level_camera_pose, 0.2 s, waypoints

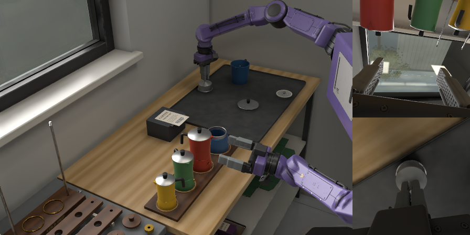R 94 866 1760, 0 100 0, 79 0 61, 7. L 122 762 1039, -92 -14 37, -38 0 -93, 94. Camera 940, -2 52 85, 100 5 0
R523717690500600500579500561007 L530690510408486537462500407094

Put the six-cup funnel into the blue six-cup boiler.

R524710683500600500579500562000 L534690525408486537463500407094
